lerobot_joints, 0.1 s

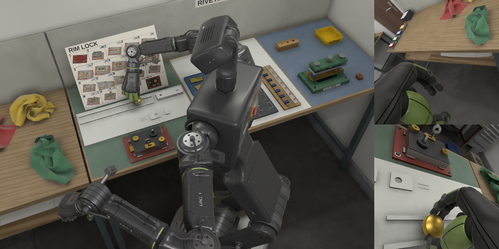R joints 64 38 -75 63 112 -76 -90, 508 -202 864, 0 1 -100, -25 97 1, 33, tips 15 23 124, 24 71 125, 6 71 125, -10 41 64, -21 39 58. L joints 87 119 -74 123 96 -63 6, 300 484 1101, 0 -1 -100, -100 0 0, 36, tips 15 -21 125, 24 -72 126, 6 -72 126, -10 -40 66, -22 -39 60. Torso joints 469. Base. Camera -233 861 2169, 27 -59 -76, -92 -39 -2
{"right_j1.pos": 64.3, "right_j2.pos": 38.2, "right_j3.pos": -75.3, "right_j4.pos": 62.7, "right_j5.pos": 111.6, "right_j6.pos": -76.1, "right_j7.pos": -89.6, "right_grip.pos": 35, "right_thumb_x.pos": 15.1, "right_thumb_y.pos": 22.7, "right_thumb_z.pos": 124.1, "right_index_x.pos": 24.0, "right_index_y.pos": 71.0, "right_index_z.pos": 125.2, "right_middle_x.pos": 5.9, "right_middle_y.pos": 71.1, "right_middle_z.pos": 125.0, "right_ring_x.pos": -10.1, "right_ring_y.pos": 40.6, "right_ring_z.pos": 63.8, "right_little_x.pos": -21.1, "right_little_y.pos": 39.5, "right_little_z.pos": 57.8, "left_j1.pos": 86.9, "left_j2.pos": 118.6, "left_j3.pos": -73.7, "left_j4.pos": 122.9, "left_j5.pos": 95.5, "left_j6.pos": -63.5, "left_j7.pos": 5.9, "left_grip.pos": 38, "left_thumb_x.pos": 15.5, "left_thumb_y.pos": -20.7, "left_thumb_z.pos": 124.8, "left_index_x.pos": 24.2, "left_index_y.pos": -72.0, "left_index_z.pos": 125.5, "left_middle_x.pos": 6.1, "left_middle_y.pos": -72.3, "left_middle_z.pos": 125.5, "left_ring_x.pos": -9.8, "left_ring_y.pos": -40.2, "left_ring_z.pos": 65.9, "left_little_x.pos": -21.5, "left_little_y.pos": -39.3, "left_little_z.pos": 59.6, "t1.pos": 468.7, "forward.pos": 0.0, "left.pos": 0.0, "turn_left.pos": 0.0}

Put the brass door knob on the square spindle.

{"right_j1.pos": 64.9, "right_j2.pos": 38.8, "right_j3.pos": -75.0, "right_j4.pos": 63.9, "right_j5.pos": 111.6, "right_j6.pos": -76.6, "right_j7.pos": -88.5, "right_grip.pos": 19, "right_thumb_x.pos": 19.0, "right_thumb_y.pos": 56.7, "right_thumb_z.pos": 112.2, "right_index_x.pos": 22.0, "right_index_y.pos": 53.0, "right_index_z.pos": 120.2, "right_middle_x.pos": 5.3, "right_middle_y.pos": 53.1, "right_middle_z.pos": 119.0, "right_ring_x.pos": -10.1, "right_ring_y.pos": 40.6, "right_ring_z.pos": 60.8, "right_little_x.pos": -20.4, "right_little_y.pos": 39.6, "right_little_z.pos": 55.8, "left_j1.pos": 86.9, "left_j2.pos": 118.6, "left_j3.pos": -73.7, "left_j4.pos": 122.9, "left_j5.pos": 95.5, "left_j6.pos": -63.5, "left_j7.pos": 5.8, "left_grip.pos": 38, "left_thumb_x.pos": 15.5, "left_thumb_y.pos": -20.7, "left_thumb_z.pos": 124.8, "left_index_x.pos": 24.2, "left_index_y.pos": -72.1, "left_index_z.pos": 125.6, "left_middle_x.pos": 6.1, "left_middle_y.pos": -72.1, "left_middle_z.pos": 125.5, "left_ring_x.pos": -9.8, "left_ring_y.pos": -40.3, "left_ring_z.pos": 65.4, "left_little_x.pos": -21.4, "left_little_y.pos": -39.3, "left_little_z.pos": 59.3, "t1.pos": 468.7, "forward.pos": 0.0, "left.pos": 0.0, "turn_left.pos": 0.0}
